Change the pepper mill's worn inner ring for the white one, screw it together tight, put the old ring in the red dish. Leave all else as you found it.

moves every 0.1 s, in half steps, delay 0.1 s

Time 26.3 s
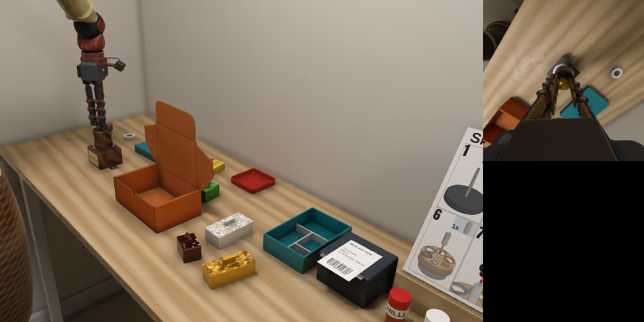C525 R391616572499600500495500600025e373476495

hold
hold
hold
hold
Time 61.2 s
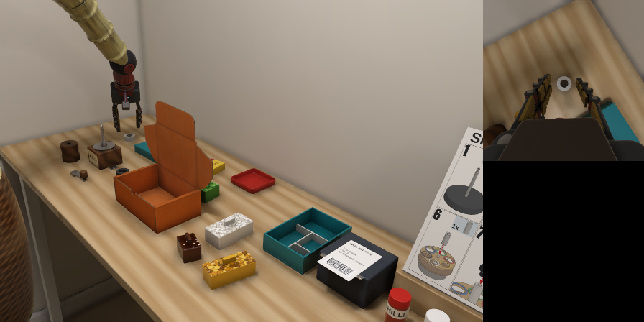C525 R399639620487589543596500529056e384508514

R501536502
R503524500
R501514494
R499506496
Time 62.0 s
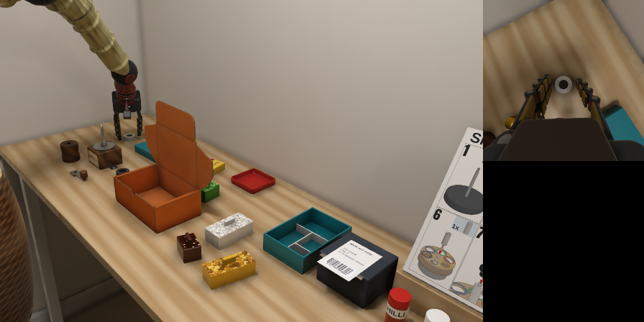C525 R399647621487589543596500529056e385515516

R502496496500500500460
R500496497500500500460
hold
R500494497500500500460
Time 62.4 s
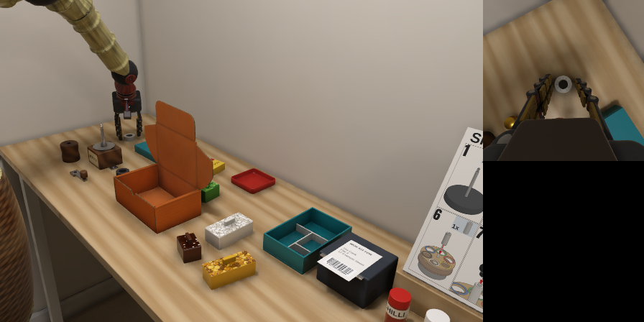C525 R399647621487590543596500529048e385515516

R499494496500500500460
R499494496500500500490
R500496497501500502490
R502496496503500500490
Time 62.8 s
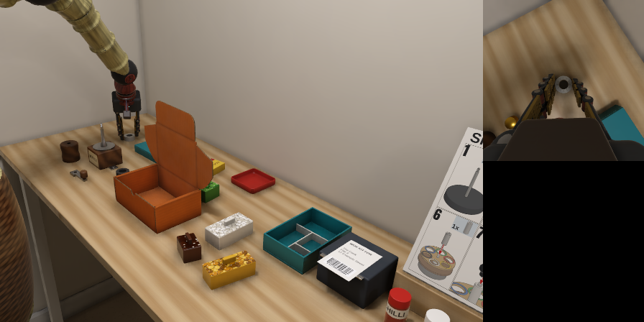C525 R399647621487590542596500529038e384515516

R502496496
R500494497500500500500
R500496497
hold
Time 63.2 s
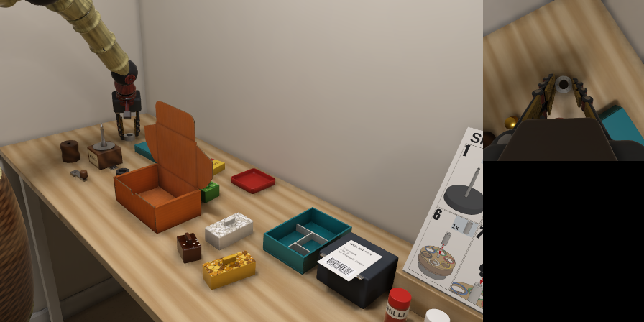C525 R399647621487589543596500529037e385515516

hold
hold
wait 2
R501480494
R500460490500498500500
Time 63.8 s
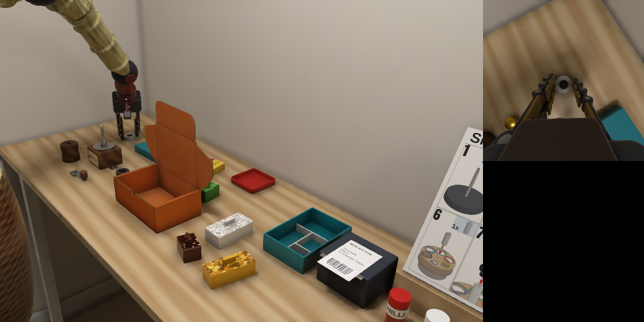C525 R399647621487589543596500529037e385515516

R497434471
R494420448500498500500
R490416431500498500500
R488420422498496501500
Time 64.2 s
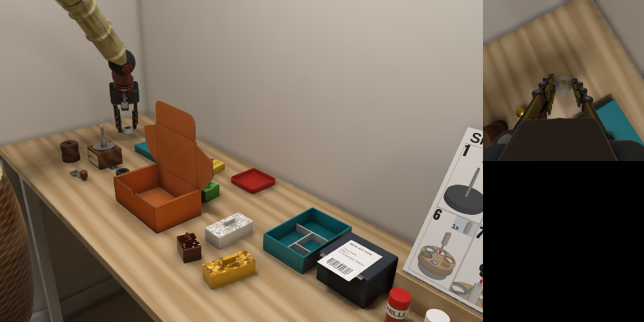C525 R398636616487589543595500530037e384503511

R488428416498496501500
R488432416498496501500
R487438412498496501500
R486440408
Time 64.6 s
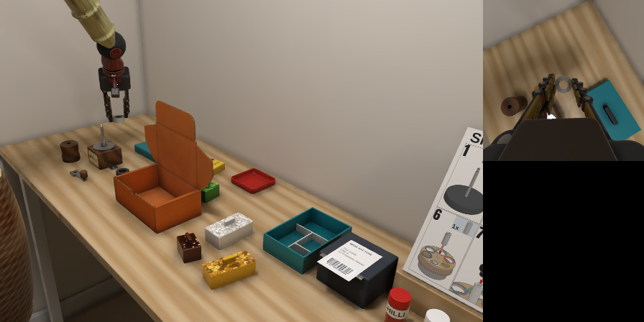C525 R396621600486589543595499532037e381486498

R485446403498496501500
R485454403
R489474414497496500500
R491494432
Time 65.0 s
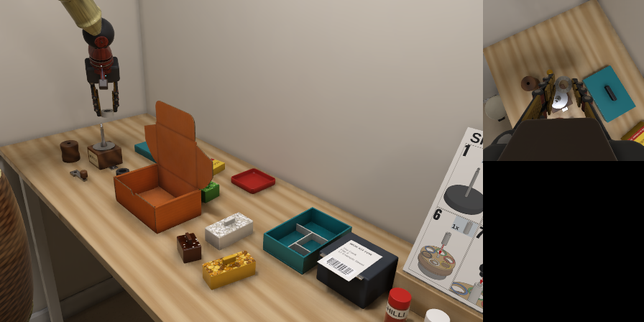C525 R393610581485589543594499534037e378472483

R495508460
R498512481
R499508493
R501504494
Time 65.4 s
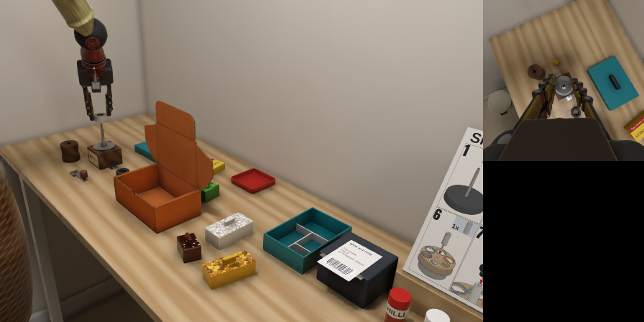C525 R392611571485589542594499535037e377470478

hold
hold
hold
hold
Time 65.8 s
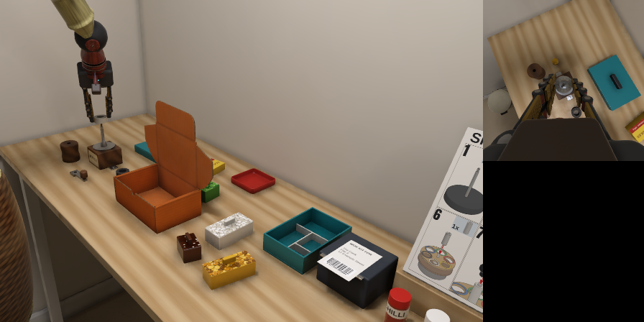C525 R392612571485589542594500535037e377470478

hold
hold
R500498497
hold
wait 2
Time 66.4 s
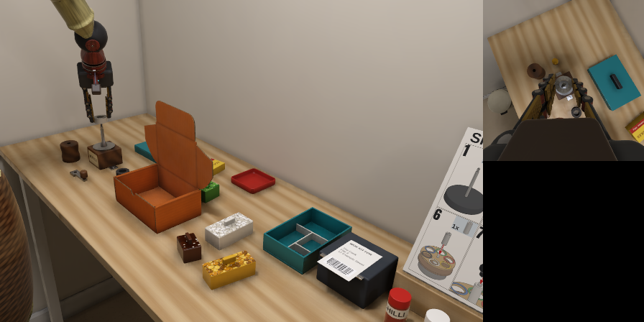C525 R392612571485589542594500535037e377470478

R500514500e509514521
R500534500e513526531
R502552499
R500560497
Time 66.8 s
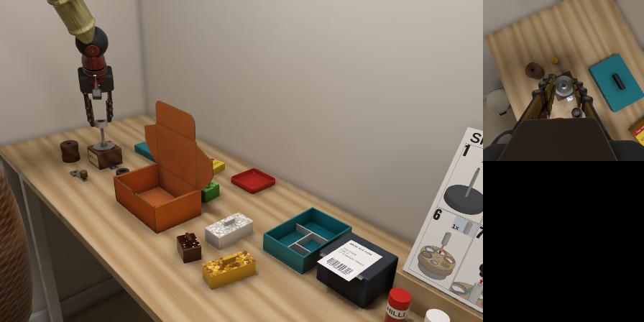C525 R392617572485590542594500535037e378472481

R502560496
R501554494
R501538494
R499524496
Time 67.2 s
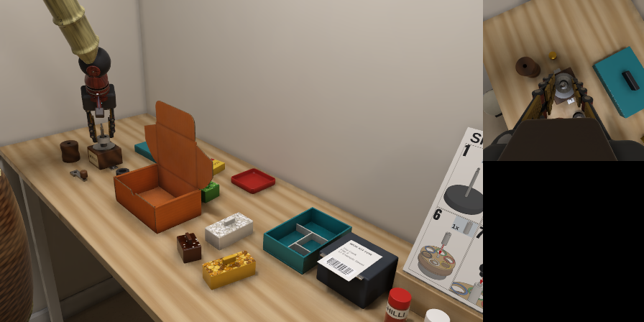C525 R392630572485590542594500535037e380482485

R500510497
R502504499
R502500499
hold
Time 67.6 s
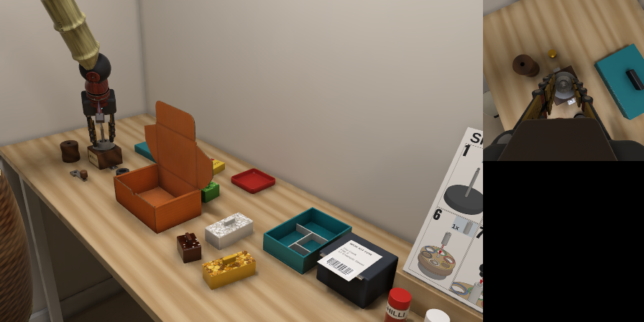C525 R392632571484589542594500535037e381485486

hold
R502498499500500500512
R502496499
hold
hold
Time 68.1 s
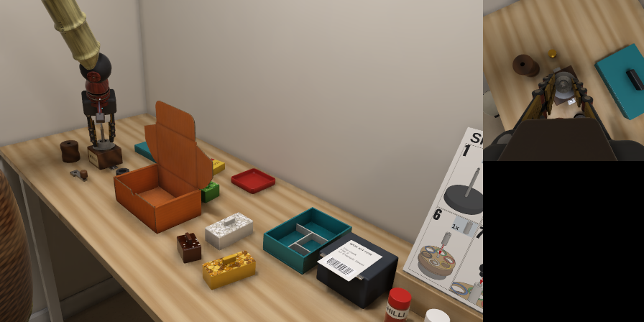C525 R392632571484590541594500535037e381485487

hold
hold
hold
hold
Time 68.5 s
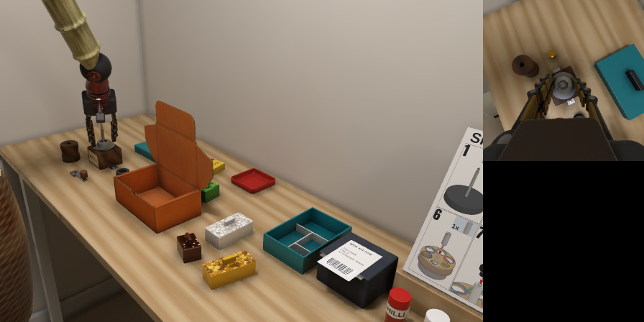C525 R392633572484590542594500535049e381485487

hold
R499472496500500500523
R499444496500498500500
R493414501500494500500
